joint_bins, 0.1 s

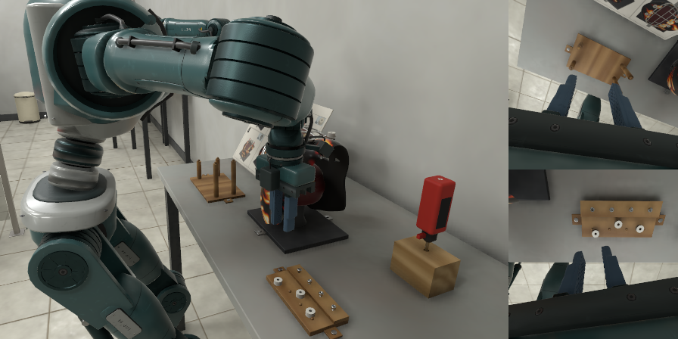R joints 98 68 -118 132 77 -72 46, 325 -259 146, 1 0 -100, 33 -94 1, 25. L joints 115 75 -109 128 -82 90 -111, 345 300 271, 1 0 -100, 30 -95 0, 46. Torso joints 404. Base. Camera 66 -847 489, 30 89 -35, 95 -32 2

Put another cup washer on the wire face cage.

121 124 120 122 118 139 127 58 128 128 128 128 128 128 128 107 128 128 128 128
